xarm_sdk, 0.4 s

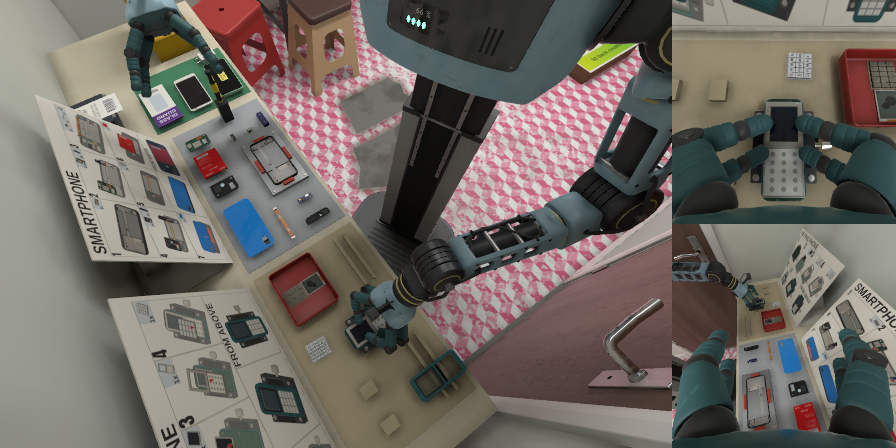R 302 -394 336, 49 70 -52, 80 -59 -5, 112, tips 19 -66 131, 19 66 131, -19 66 131, -19 -66 131. L 449 85 37, 55 -24 -80, -41 -91 0, 19, tips 19 18 109, 19 -18 109, -19 -23 111, -19 23 111. Base. Camera 555 103 736, -35 -25 -90, -54 84 -3
right.set_servo_cartesian([301.6, -393.6, 336.2, -174.1, -58.5, 48.4])
right.set_gripper_position(850)
right.move_thumb(18.6, -65.8, 131.2)
right.move_index(18.6, 65.7, 131.2)
right.move_middle(-18.6, 65.7, 131.2)
right.move_ring(-18.6, -65.7, 131.2)
left.set_servo_cartesian([449.0, 85.2, 36.6, -179.7, -37.0, -24.3])
left.set_gripper_position(147)
left.move_thumb(18.6, 17.7, 109.0)
left.move_index(18.6, -17.9, 109.1)
left.move_middle(-18.6, -22.7, 111.0)
left.move_ring(-18.6, 22.7, 111.3)
base.move(0.0, 0.0, 0.0)

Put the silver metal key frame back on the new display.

right.set_servo_cartesian([301.5, -394.1, 336.1, -174.0, -58.4, 48.3])
left.set_servo_cartesian([447.8, 85.7, 27.7, -179.6, -36.9, -24.4])
left.set_gripper_position(148)
left.move_thumb(18.6, 17.8, 109.1)
left.move_index(18.6, -18.0, 109.5)
left.move_middle(-18.6, 4.6, 87.9)
left.move_ring(-18.6, -5.0, 87.6)
base.move(0.1, -0.1, 0.0)
